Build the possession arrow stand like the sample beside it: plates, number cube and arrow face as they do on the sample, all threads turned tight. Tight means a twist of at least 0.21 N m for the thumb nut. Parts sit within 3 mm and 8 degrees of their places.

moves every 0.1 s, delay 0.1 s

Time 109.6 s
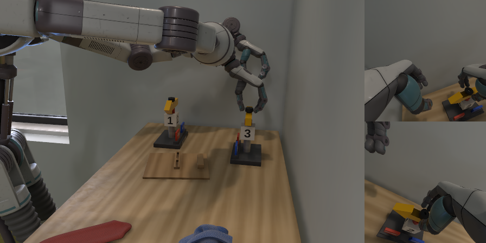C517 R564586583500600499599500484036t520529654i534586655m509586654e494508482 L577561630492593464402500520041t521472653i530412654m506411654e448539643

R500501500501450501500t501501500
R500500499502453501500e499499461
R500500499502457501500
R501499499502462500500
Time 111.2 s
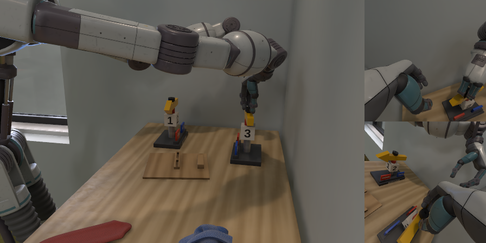C517 R564585582499600501473499596034t521530654i534586655m509583654e492520485 L577561630492593464402500520041t521472653i530412654m506411654e448539643

Rm501503501
R500501500
Rm501504502
Rt500503500i500496500m500501501
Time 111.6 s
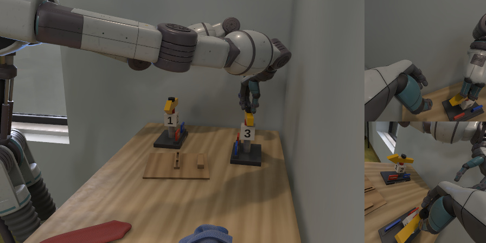C517 R564585582499600501468499595034t521530654i534586655m509584654e492519489 L577561630492593464402500520041t521472653i530412654m506411654e448539643

Rt500506499i500493499m500496500
Rt500506500i500493500m500495500
Rt500505500i500494500m500495500
R501501499499502499500t500502500i499499500m499500500
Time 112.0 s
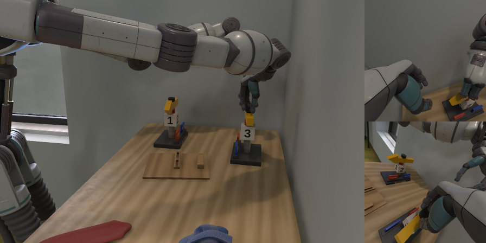C517 R564585583499600500468499595026t521534654i534580655m510580655e492519489 L577561630492593464402500520041t521472653i530412654m506411654e448539643

R500501499499510500500t501507498i499498499m499499499
R500501499499520500500t501511497i499496498m499497498e503499466
R500501499500528500500t501511497i499495498m500496498
R500501499500534500500t502512497i499493498m500494498
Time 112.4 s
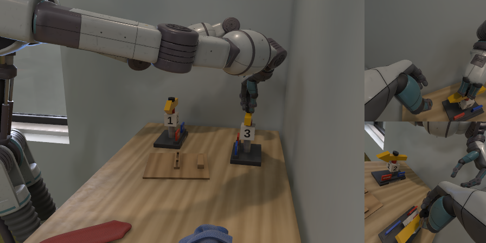C517 R564586583499600499492501600024t521536653i534580655m509580654e493519478 L577561630492593464402500520041t521472653i530412654m506411654e448539643

R500501499500535500500e502488461
R501501499500534499500
R501501500500531499500
R501500499500530500500
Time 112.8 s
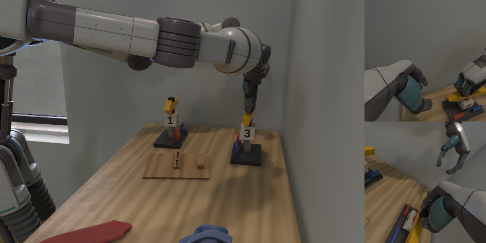C517 R564586583499600499539501592023t520536653i534579655m509580654e494513465 L577561630492593464402500520041t521472653i530412654m506411654e448539643

R500500499500529500500e502477493
R500500499500529500500
R500500500500530500500
R500500500500532500500
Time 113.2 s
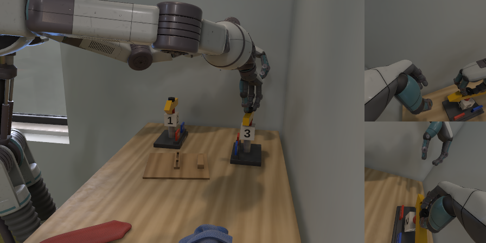C517 R564586583498600500569501573023t521536653i534580655m509580654e494507464 L577561630492593464402500520041t521472653i530412654m506411654e448539643

R500500500499536500500
R500500500499540500500e502494522
R500500500499545499500
R500500500499548499500e501499540
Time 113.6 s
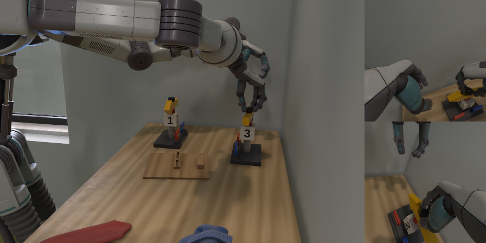C517 R564586583498600500598501520023t520536653i534579655m509580654e495504472 L577561630492593464402500520041t521472653i530412654m506411654e448539643

R501500500499550500500
R501500500499550500500e496505554
R501500500499550500500
R500500500498549500500t505512497m500496499
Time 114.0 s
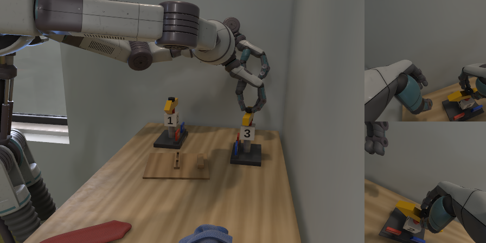C517 R564586583499600502592502460022t518536653i534578654m509579654e494506486 L577561630492593464402500520041t521472653i530412654m506411654e448539643

R500500501498543500500e488510557
R500500501498534500500t508512498
R500500500499520500500
hold
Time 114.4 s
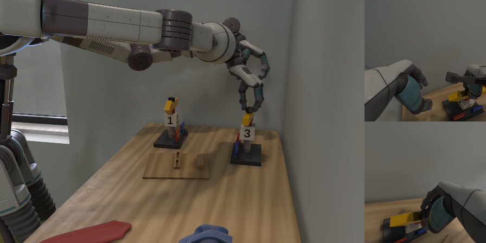C517 R564586583499600501557501418022t516536653i534578654m509580654e490509507 L577561630492593464402500520041t521472653i530412654m506411654e449539643

Rt510512497m499494498
hold
Rt508509498i499496499m500496499
Rt502503500i499499500m500499500
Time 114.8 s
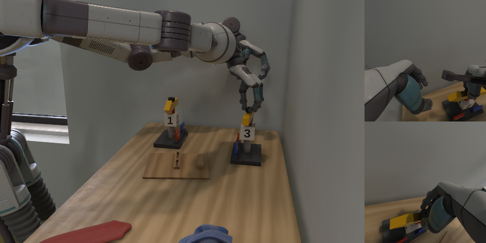C517 R564586583499600500555501417022t517536653i534578654m509580654e489510510 L577561630492593464402500520041t521472653i530412654m506411654e448539643

Rt499500500i500501500m501501500
Rt500499500m500501500
R500500500500498500500i500501500m500501500
R500500500500488500500t501499500i500501500m500502500
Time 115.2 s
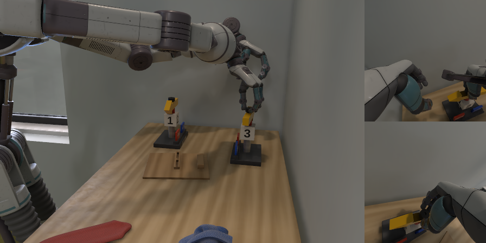C517 R564586583499600500556500417026t516534653i535580655m509581654e489510509 L577561630492593464402500520041t521472653i530412654m506411654e449539643

R500500500500475500500t501497500i500503500m500504500e508503466
R500500499500462500500t500495500i500504500m500505500
R499501498500453500500t501496500i500504500m500503500
R499500498501448501500t503499500i499503500m500501500e509491438
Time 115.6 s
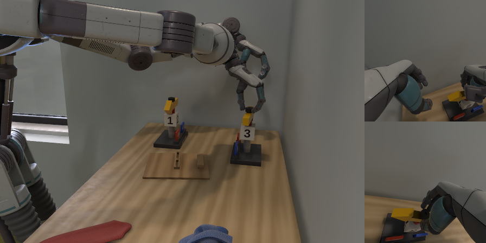C517 R564586583500600499588500452034t517530653i535584655m509586654e493510492 L577561630492593464402500520041t521472653i530412654m506411654e448539643

R499500499501449501500
R500499500502455500500t503501500
R499501500502464500500e501498464
R500501500501479501500
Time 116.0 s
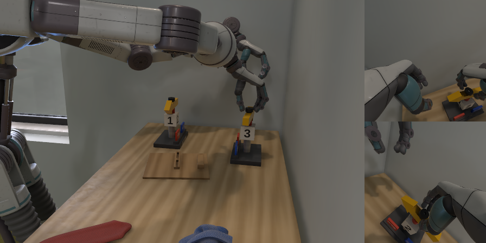C517 R564586582500600499599501513035t520530653i534585655m509586654e495508473 L577561630492593464402500520041t521472653i530412654m506411654e448539643

R500499500t501500500
hold
R500501500501500500500
R500500500
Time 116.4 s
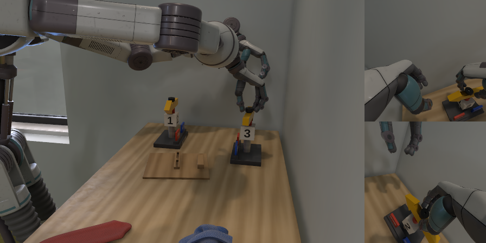C517 R564586583499600499598501520035t521530653i534585655m509586654e495507472 L577561630492593464402500520041t521472653i530412654m506411654e448539643

Rt500501500i500498500m500498500
Rt500504500i500495500m500495500
Rm500495500
Rt500504500i500495500m500495500
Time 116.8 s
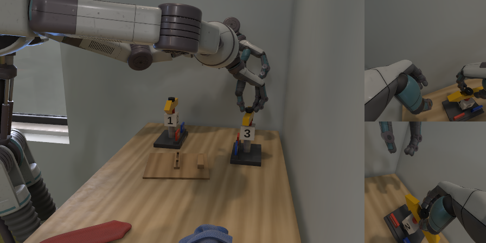C517 R564586582499600500598501520028t521533653i534582655m509582654e495507471 L577561630492593464402500520041t521472653i530412654m506411654e448539643

R500500501500502500500t500504500i500501500m500495500
R500500501500513500500t501500500i500501500
R499500501500526500500t501503499i499497499m500499499
R500500501500539500500t501507498i499494499m500498498e499503537
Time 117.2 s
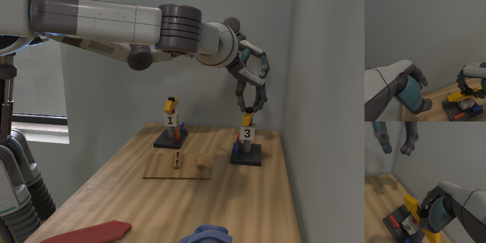C517 R564586582499600500600501509026t521534653i534582655m509579655e495507473 L577561630492593464402500520041t521472653i530412654m506411655e448539643

R500500502500547500500t502511497i499493498m500496498
R500499502499551499500e494506559
R500500501498551500500t504511498i499495499m499495499
R500499501498545500500t507510498
